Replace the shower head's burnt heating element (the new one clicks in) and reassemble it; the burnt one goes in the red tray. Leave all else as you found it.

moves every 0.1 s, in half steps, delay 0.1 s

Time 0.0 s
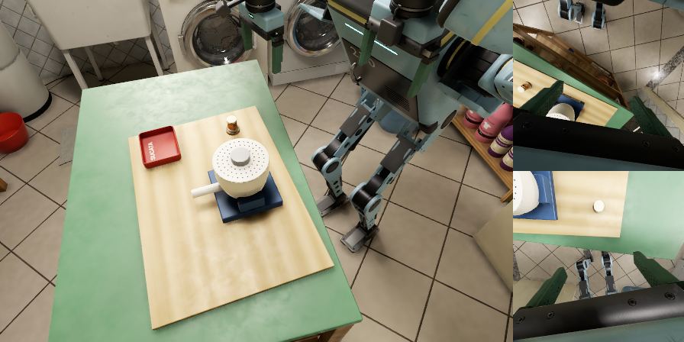C552 R498620429501600500443500582110e473577501 L556601385500600501557501418110e608569331

hold
B504503500
B513510500
B523518501
B530523501
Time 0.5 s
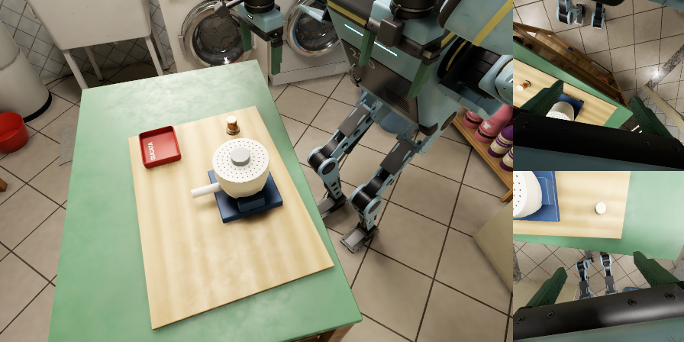C552 R497619426500600500443501582110e472577499 L556600382499600500557501418110e607569328

B530523501
B522517500
B510508500
hold
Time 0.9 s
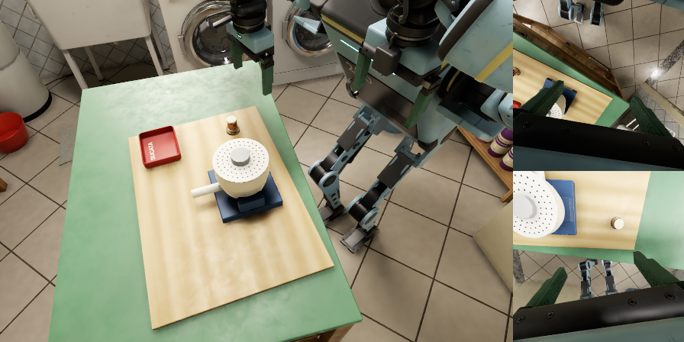C552 R492620410501600501443500582110e467577483 L551601366500600501557501418110e603569313

hold
hold
hold
hold
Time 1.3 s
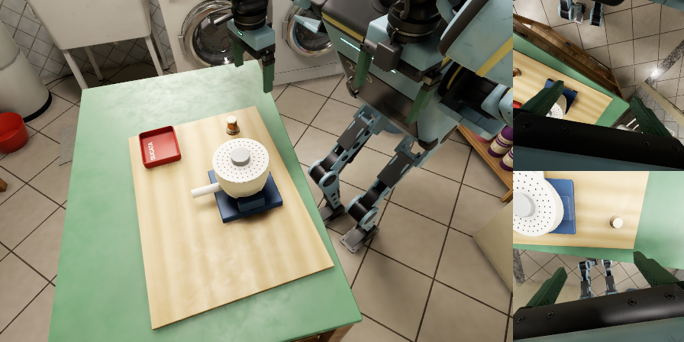C552 R493620412501600500443500582110e467577484 L551601367500600501557501418110e603569314

hold
hold
R492502510500500500462 L492502499500528500460
R479506522 L484504499500556500460
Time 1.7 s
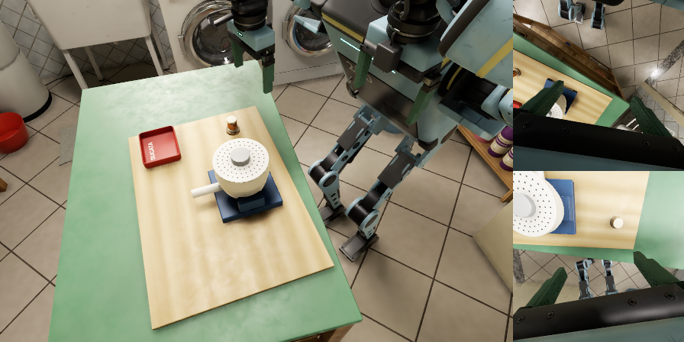C552 R493620412501600500443500582109e467577484 L551601367500600501555501417110e603569314

R463510541 L467506500500570500460
R447512558 L451508500500578500471e450518503
R441512567 L435512501500584500500
R444512565e501522573 L425514501498588500500e437514513
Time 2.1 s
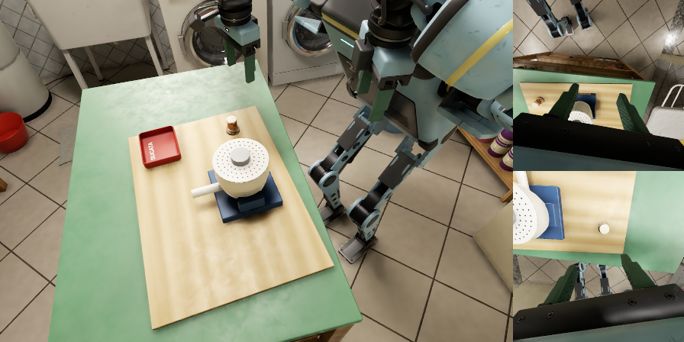C552 R484622422501600500443501582072e465581493 L543602367500600501503501400062e595573313

R460510548500500502500 L423516499498590500500e442508518
R475506529 L425514499500590500500e442514518
R488502512 L424516497500594500500e436526519
L420516498500600500500e433532522
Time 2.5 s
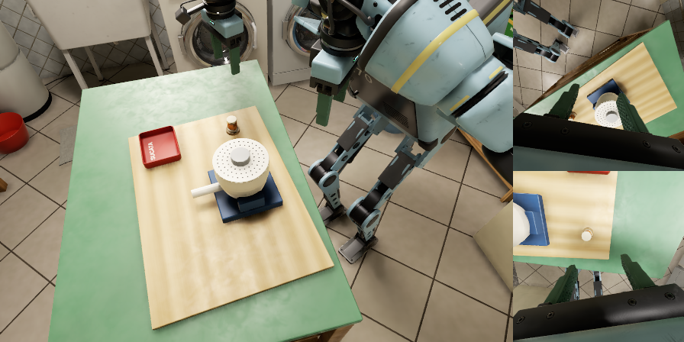C552 R476623431500600500443500582072e466585506 L526605368500600501440501420062e581577317

R498500500 L419516500500602500500e435530526
L421514500500600502500e438524531
L423516499500600502500e445522532
L423516499500600500500e444520538
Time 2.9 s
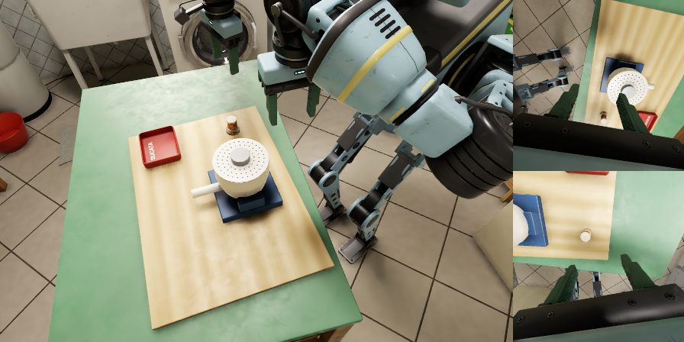C552 R476624431500600500443500582072e466585506 L509609367500600501402500483062e567583323

L423518499500598500500e450516539
L425522501500594502500
L435532501500594502500e467506532
L451548500500592502500e483488521
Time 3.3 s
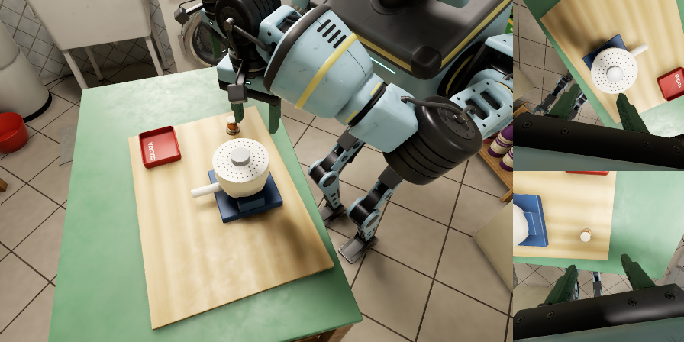C552 R476623431500600500443500582072e466585506 L492614368500600501415500552062e556587331

L467556500500588502500e499482508
L483554497500584502500e500502498
L493544497500578502500e502520489
L500532498500572500500e499520492
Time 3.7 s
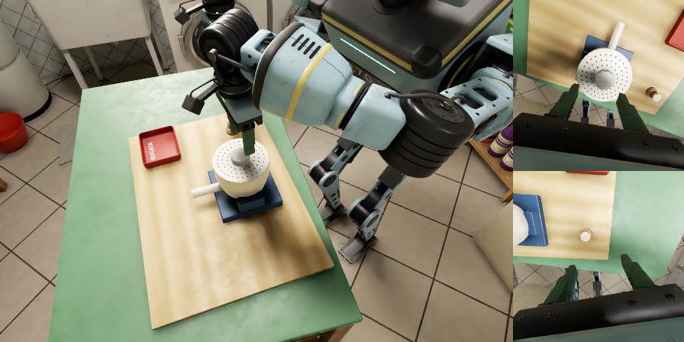C552 R476624431500600500443500582072e466585506 L486625368500600500464500593062e554586334

L500516500500552500500
L500506502500524500500
L500500500500506500500
hold
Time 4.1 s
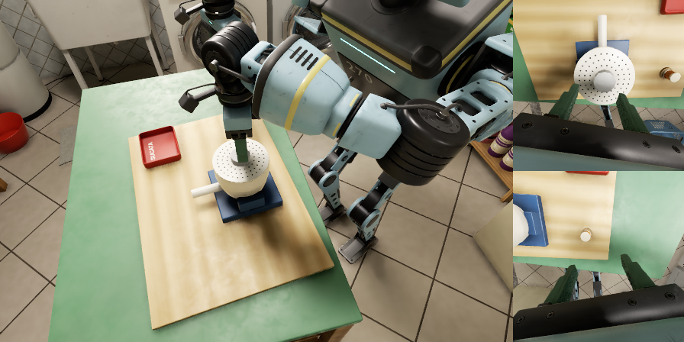C552 R476623431500600500443500582072e466585506 L486628368500600500494500600062e554589333

hold
L495512507500500500495
L490526514
L490542514500498500500
L493550507
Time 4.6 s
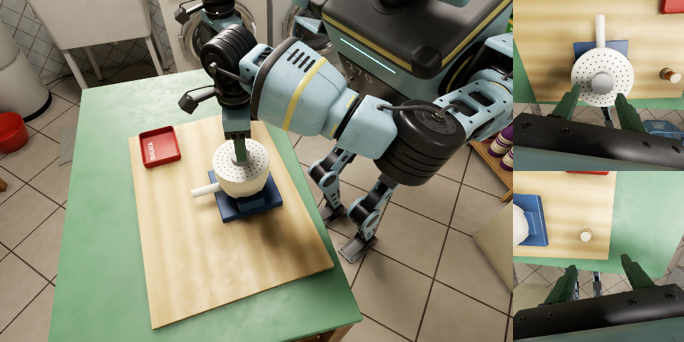C552 R476624431500600500443500582072e466585506 L485631369500600500495500600057e552591334

L496542503
L498524500
L500510500
hold
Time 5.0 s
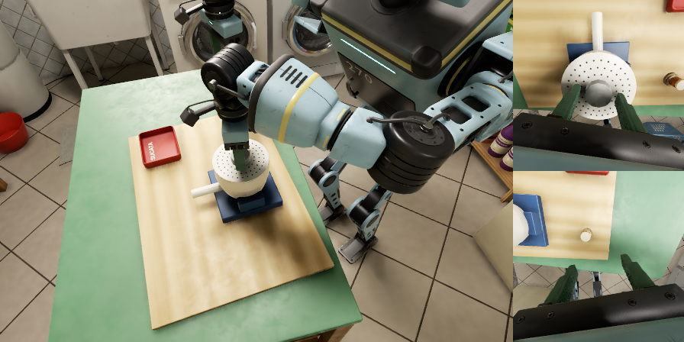C552 R476624431500600500443500582072e466585506 L484639370500600500494500600057e551595333

hold
L500500500500500500477
hold
hold
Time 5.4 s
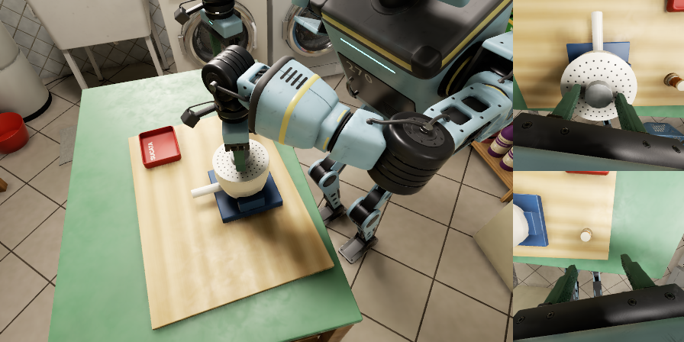C552 R476624431500600500443500582072e466585506 L484640370500600500494500600043e552596333

hold
hold
hold
L500500500500480500500
L500500500500456500490e504492499
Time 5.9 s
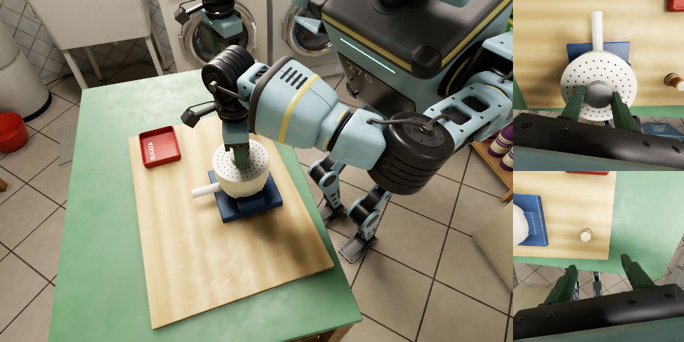C552 R476624431500600500443500582072e466585506 L484640370500600500489500599042e552596333

L500500500500426500500
L500500500498402500500
L500500500498392500500e502486502
L500500500498392500500
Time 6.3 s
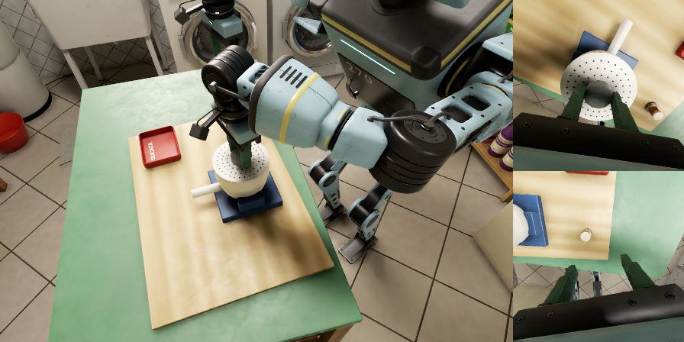C552 R476623431500600500443500582072e466585506 L484640370500600501438500579042e552595333

L500500500498392500500
L500498500498392500500e502490502
L500498500498392500500
L500498500498392500500e499488504
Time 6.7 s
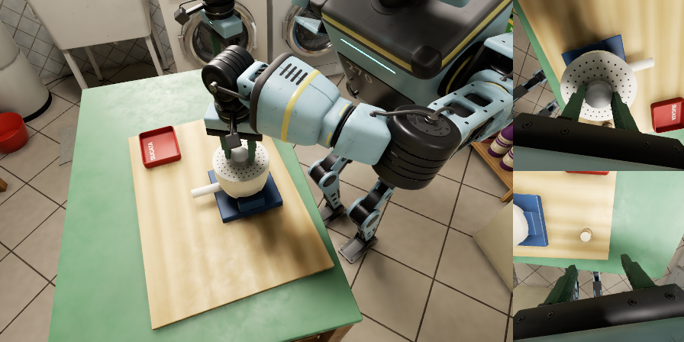C552 R476624431500600500443500582072e466585506 L484640370500600501400500509042e552592333

L500498500498392500500
L500498500498392500500e499482506
L500498500498392500500
L500498500498392500500
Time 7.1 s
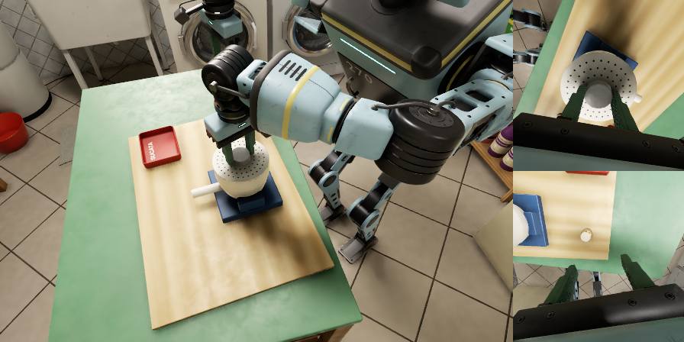C552 R476624431500600500443500582072e466585506 L484640370500600500425500434042e553590334

L500498500498392500500e501482506
L500498500498392500500
L500498500498392500500
L500498500498392500500e503482506
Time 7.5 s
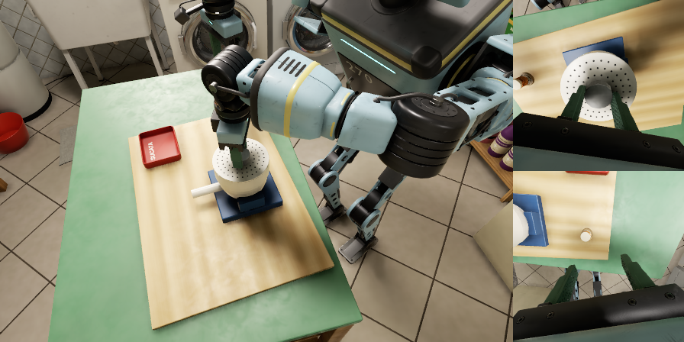C552 R476624431500600500443500582072e466585506 L484639370500600501496501400042e553587334

L500498502496392501500
L500498502496392501500
L500498502496392499500e500482510
L500498502498392498500e502476512
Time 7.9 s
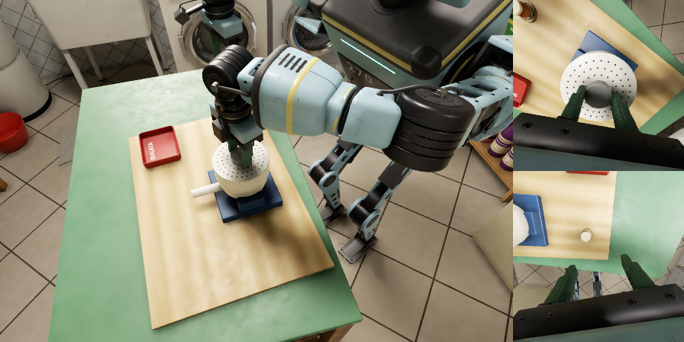C552 R476624431500600500443500582072e466585506 L484639370499600501570501428042e554584335

L500498502498392498500
L500498502498392498500e498478514
R500500500 L500498502498392498500
L498498502500392498500
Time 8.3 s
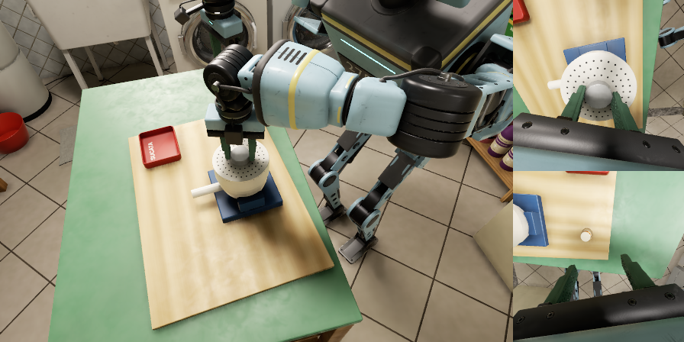C552 R476623431500600500443500582072e466585506 L484639370499600500600501501042e555579336

L498498502500392498500e499478516
L498498502500396498500
L498498502500418498500
L498498502502446498514e502482514
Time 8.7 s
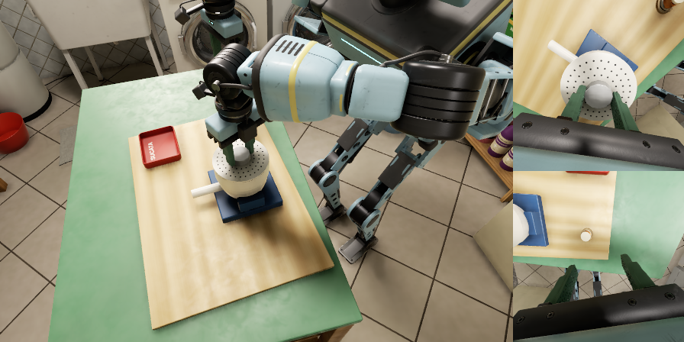C552 R476624431500600500443500582072e466585506 L484639370499600500570501571042e555575339

L499498504502482500500
L500498502500518500500
L500500500500562500500
L500502498502596498500e496522489
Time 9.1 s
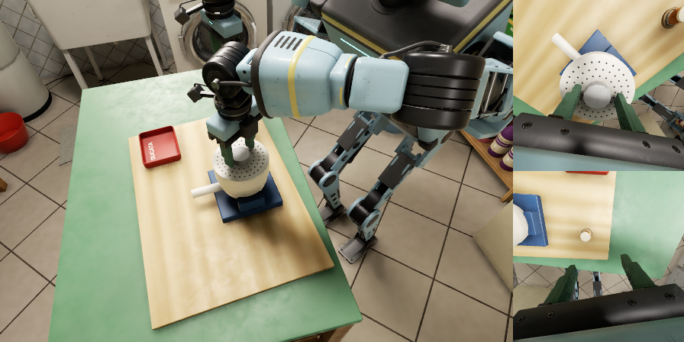C552 R476624431500600500443500582072e466585506 L484639370499600500568501573056e555573341

L500502498502610498500
L500500500500610500500
L500500500500610500500e497516492
L502500498500612500500
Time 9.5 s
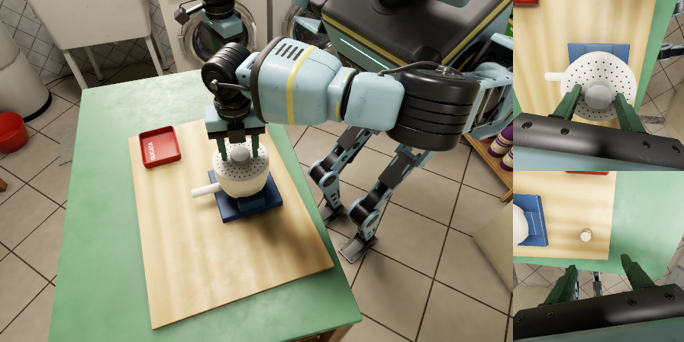C552 R476624431500600500443500582072e466585506 L484639370500600500600500501056e554578338

L500500498502612500500
L500500500502612500500e497518492
L500500500500612500500
L500500500500612500500
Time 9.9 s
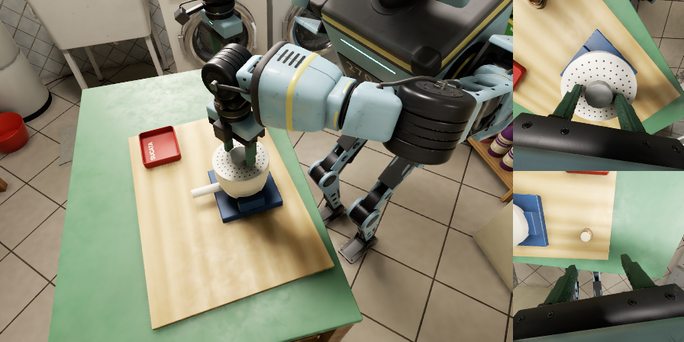C552 R476624431500600500443500582072e466585506 L484639370500600500567501426056e554582336

L500500500500612498500e495516497
L500502500500612498500
L500500500500612500500e497512496
L500502500502610500500
